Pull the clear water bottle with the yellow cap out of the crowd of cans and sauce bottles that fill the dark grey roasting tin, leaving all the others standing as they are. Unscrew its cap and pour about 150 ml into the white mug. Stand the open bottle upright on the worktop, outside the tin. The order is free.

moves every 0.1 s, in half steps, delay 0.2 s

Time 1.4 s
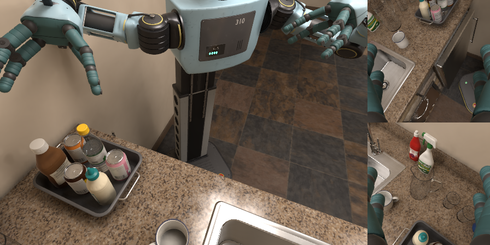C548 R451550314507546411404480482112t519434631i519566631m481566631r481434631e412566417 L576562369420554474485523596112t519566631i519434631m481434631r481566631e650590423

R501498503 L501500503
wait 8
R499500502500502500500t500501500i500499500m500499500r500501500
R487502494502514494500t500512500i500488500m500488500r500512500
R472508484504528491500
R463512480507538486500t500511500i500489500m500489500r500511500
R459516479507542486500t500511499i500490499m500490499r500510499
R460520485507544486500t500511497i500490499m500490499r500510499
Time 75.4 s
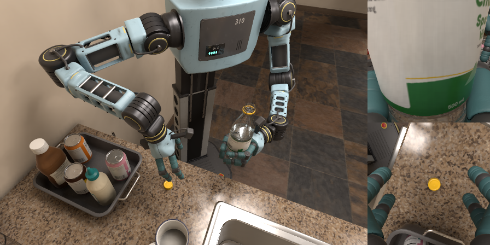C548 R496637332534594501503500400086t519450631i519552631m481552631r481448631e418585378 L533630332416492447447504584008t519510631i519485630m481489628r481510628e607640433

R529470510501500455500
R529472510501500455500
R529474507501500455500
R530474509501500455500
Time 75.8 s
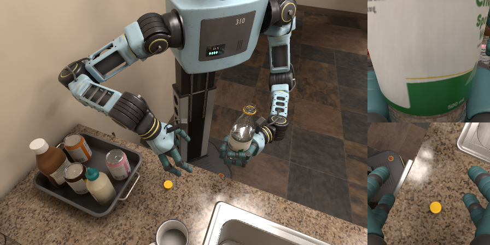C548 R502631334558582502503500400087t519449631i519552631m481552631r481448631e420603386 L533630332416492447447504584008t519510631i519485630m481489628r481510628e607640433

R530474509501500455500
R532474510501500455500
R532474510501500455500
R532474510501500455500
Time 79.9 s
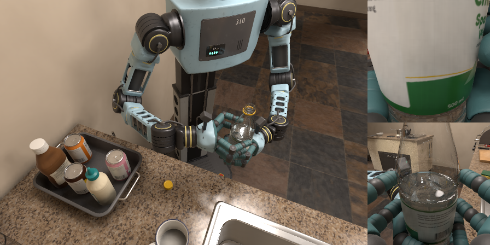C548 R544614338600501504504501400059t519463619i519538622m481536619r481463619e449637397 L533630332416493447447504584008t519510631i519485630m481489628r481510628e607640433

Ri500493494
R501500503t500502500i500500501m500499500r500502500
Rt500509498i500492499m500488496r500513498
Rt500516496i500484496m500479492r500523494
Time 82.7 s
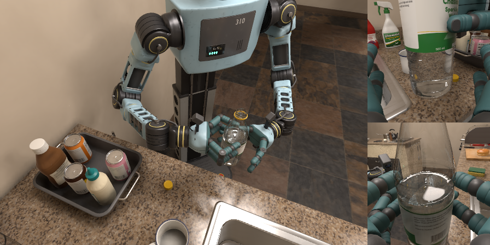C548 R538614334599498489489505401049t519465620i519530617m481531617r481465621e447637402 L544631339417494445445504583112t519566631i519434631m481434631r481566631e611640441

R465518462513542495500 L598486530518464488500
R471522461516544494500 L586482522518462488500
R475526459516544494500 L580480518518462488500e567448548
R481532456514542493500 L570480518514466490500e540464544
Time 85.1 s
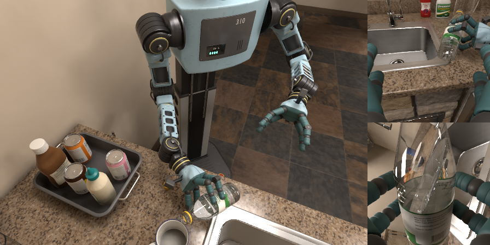C548 R522649301557508418463591483049t519465620i519530617m481531617r481465621e481643423 L577626348446517417416500554112t519566631i519434631m481434631r481566631e632628465

hold
Rt500516494i500479490m500478489r500524490
hold
hold
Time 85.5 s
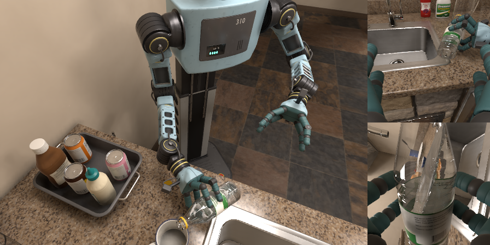C548 R522649301558509419472596490049t519465620i519531617m481531617r481466621e483643422 L577626348446517417416500555112t519566631i519434631m481434631r481566631e632628465

hold
hold
R496498502 L497498501
hold
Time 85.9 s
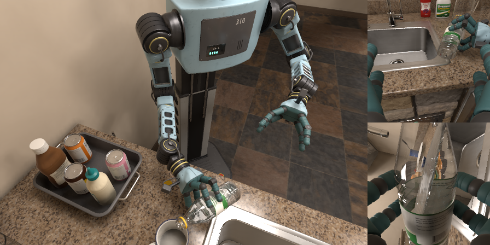C548 R522649301558509419472596490049t520466619i519531616m481531617r481466621e483643422 L577626348446517417416500555112t519566631i519434631m481434631r481566631e632628465

hold
L498500503
hold
hold
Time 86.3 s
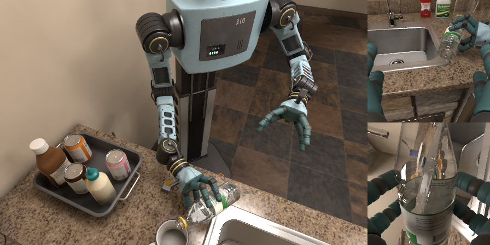C548 R521649301558509419472596490049t520466619i519531616m481531617r481466621e482643422 L577626348446517417416500555112t519566631i519434631m481434631r481566631e632628465

hold
hold
hold
hold
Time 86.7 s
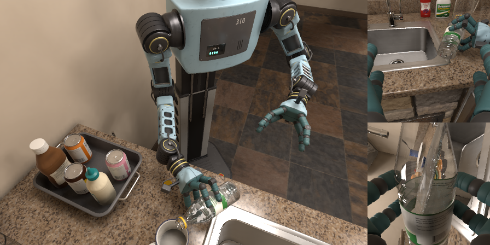C548 R521649301558509419472596490049t520466619i519531616m481531617r481466621e482643422 L577626348446517417416500555112t519566631i519434631m481434631r481566631e632628465

hold
hold
hold
hold
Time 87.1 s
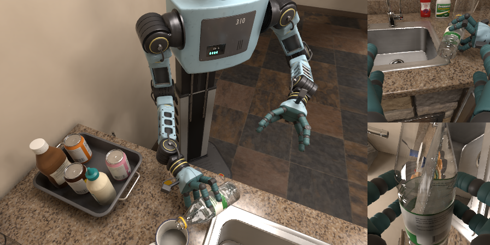C548 R521649301558509419472596490049t520466619i519531616m481531617r481466621e482643422 L577626348446517417416500555112t519566631i519434631m481434631r481566631e632628465

R499494502502500497500
R501492503504500493500
R501490503506500492500
R499492504506502492500
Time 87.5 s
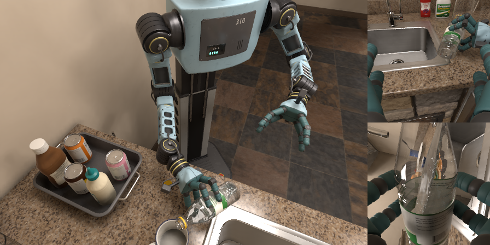C548 R521649301558509419473596491049t520466619i519531616m481531617r481466621e482643422 L577626348446517417416500555112t519566631i519434631m481434631r481566631e632628465

R498494503506502492500
R499496502506500492500
R499494502506500492500e488500497
R501494503506500492500e483500496
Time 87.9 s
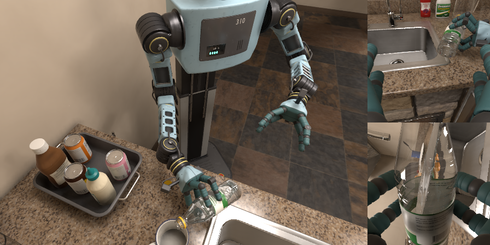C548 R521648301558509419477597494049t520466619i519531616m481531617r481466621e483643422 L577626348446517417416500555112t519566631i519434631m481434631r481566631e632628465

R499494504506500492500
R498496503506500494500
R499496502505500496500
R499496502502500497500
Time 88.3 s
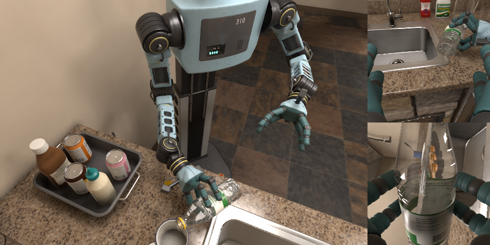C548 R522648301559509419482598497049t520466619i519531616m481531617r481466621e482643422 L577626348446517417416500555112t519566631i519434631m481434631r481566631e632628465

hold
R499498502501500498500 L499498502
R499498502501500498500
R499496502502500497500
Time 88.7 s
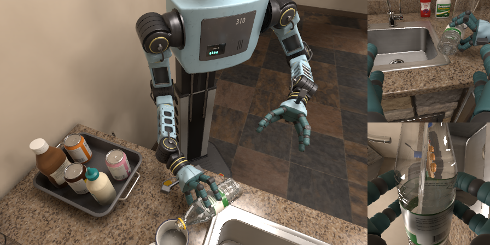C548 R522647301559509419484599499049t520466619i519531616m481531617r481466621e482643422 L577627348446517417416500555112t519566631i519434631m481434631r481566631e632628465

hold
hold
R498498503501500498500
hold
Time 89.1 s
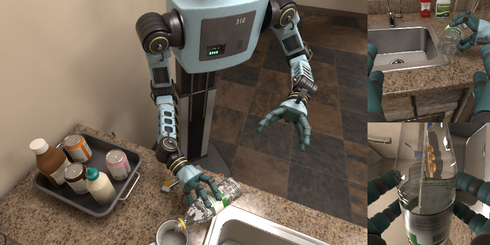C548 R522647301559509420485599500049t520466619i519531616m481531617r481466621e482643421 L577626348446517417416500555112t519566631i519434631m481434631r481566631e632628465

R499498502501500498500
R499496502501500498500
hold
R499496502501500498500
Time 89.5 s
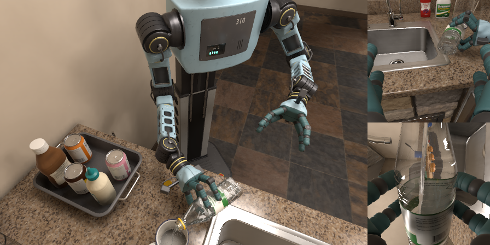C548 R522647301559509420485599500049t520466619i519531616m481531617r481466621e482643421 L577626348446517417416500555112t519566631i519434631m481434631r481566631e632628465

hold
R501498503502500497500
hold
hold
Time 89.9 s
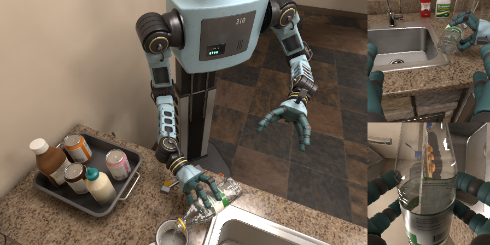C548 R522647301559509420486599501049t520466619i519531616m481531617r481466621e482643421 L577626348446517417416500555112t519566631i519434631m481434631r481566631e632628465

R498498503
R498496503501500498500
hold
hold
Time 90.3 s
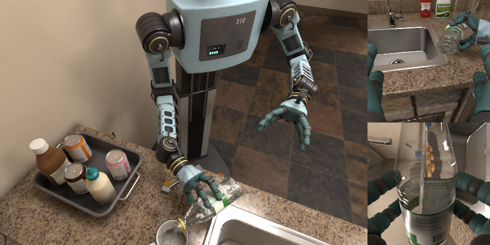C548 R522647301559509420487599501049t520466619i519531616m481531617r481466621e482643421 L577626348446517417416500555112t519566631i519434631m481434631r481566631e632628465

R499498502501500498500
R499498502502500497500
hold
hold
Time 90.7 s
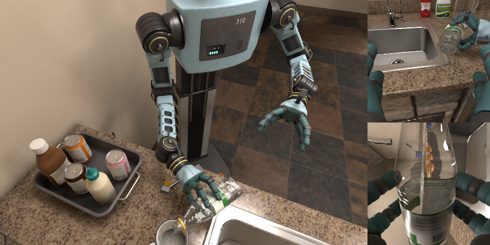C548 R522647301559509420488599502049t520466619i519531616m481531617r481466621e482643421 L577626348446517417416500555112t519566631i519434631m481434631r481566631e632628465

R499496502501500498500
hold
hold
R499496502501500498500
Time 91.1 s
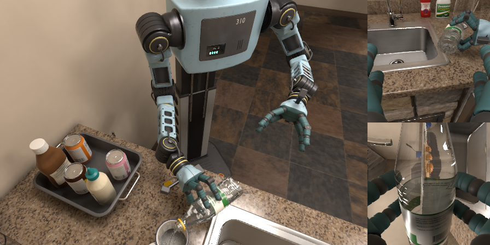C548 R522647301559509420489599503049t520466619i519531616m481531617r481466621e483643421 L577626348446517417416500555112t519566631i519434631m481434631r481566631e632628465

hold
hold
hold
hold
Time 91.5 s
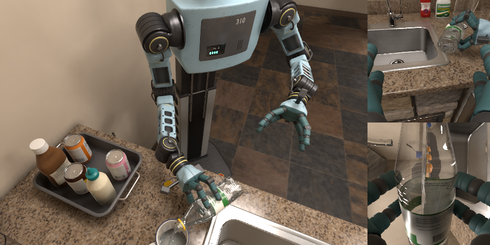C548 R522647301559509420490599503049t520466619i519531616m481531617r481466621e483643421 L577626348446517417416500555112t519566631i519434631m481434631r481566631e632628465

R498496503501500498500
hold
hold
R499496502501500498500
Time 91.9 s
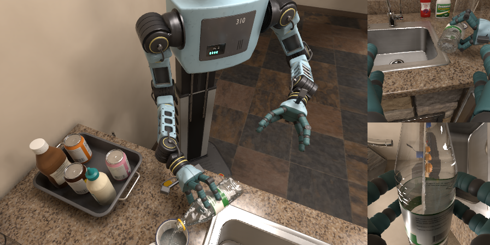C548 R522646301559509420490599503049t520466619i519531616m481531617r481466621e483643421 L577626348446517417416500555112t519566631i519434631m481434631r481566631e632628465

hold
R499496502502500497500
hold
R498496503
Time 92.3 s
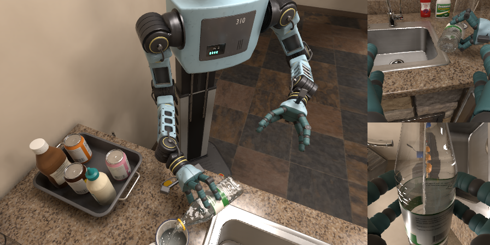C548 R522646301559509420491599504049t520466619i519531616m481531617r481466621e483643421 L577626348446517417416500555112t519566631i519434631m481434631r481566631e632628465

R498496503501500498500
hold
R499496502501500498500
hold
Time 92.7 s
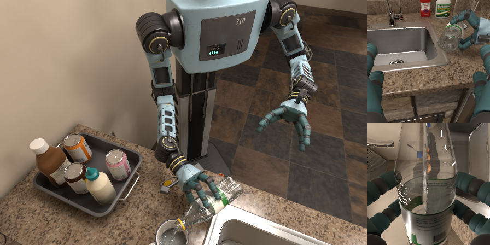C548 R521646301559509420492600505049t520466619i519531616m481531617r481466621e483643421 L577626348446517417416500555112t519566631i519434631m481434631r481566631e632628465

R499496502501500498500
R499496502
R499496502502500497500
hold
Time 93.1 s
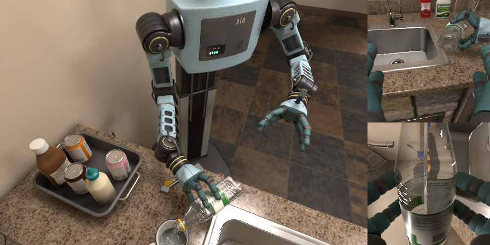C548 R521646301559509420493600505049t520466619i519531616m481531617r481466621e483643421 L577626348446517417416500555112t519566631i519434631m481434631r481566631e632628465

R498496503
hold
R498496503501500498500
R499496502
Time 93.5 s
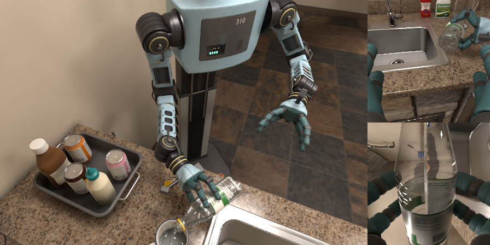C548 R521645301559509420494600506049t520466619i519531616m481531617r481466621e483643421 L577626348446517417416500555112t519566631i519434631m481434631r481566631e632628465

hold
R499496502501500498500
hold
hold
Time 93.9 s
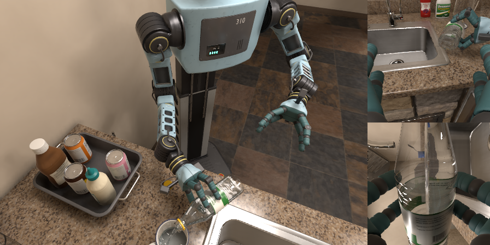C548 R521645301560509420494600507049t520466619i519531616m481531617r481466621e484643421 L577626348446517417416500555112t519566631i519434631m481434631r481566631e632628465

hold
hold
hold
hold
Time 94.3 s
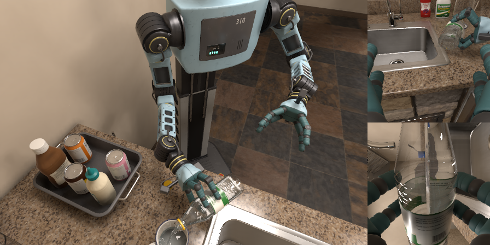C548 R521645301560509420495600507049t520466619i519531616m481531617r481466621e484643421 L577626348446517417416500555112t519566631i519434631m481434631r481566631e632628465

hold
hold
hold
hold
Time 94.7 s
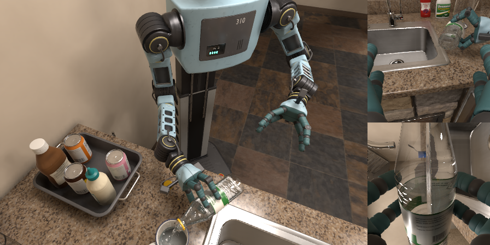C548 R521645301560509420495600507049t520466619i519531616m481531617r481466621e484643421 L577626348446517417416500555112t519566631i519434631m481434631r481566631e632628465

hold
hold
hold
hold
